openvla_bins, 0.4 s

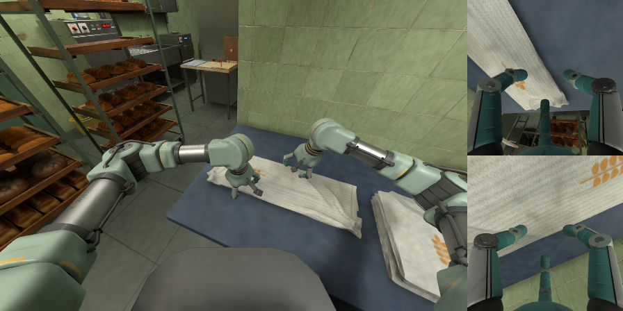R 270 47 666, -1 46 89, -24 -86 45, 66, tips 0 -41 146, 36 20 147, -35 21 147. L 30 110 596, 11 51 85, -36 82 -44, 66, tips 0 41 146, 36 -20 147, -36 -21 147. Base. Head 0 42. Camera 597, 0 -74 -67

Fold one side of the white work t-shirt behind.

126 115 150 115 118 107 119 128 128 128 128 128 128 128 128 128 168 136 126 112 124 133 119 128 128 128 128 128 128 128 128 128 128 128 128 128 128
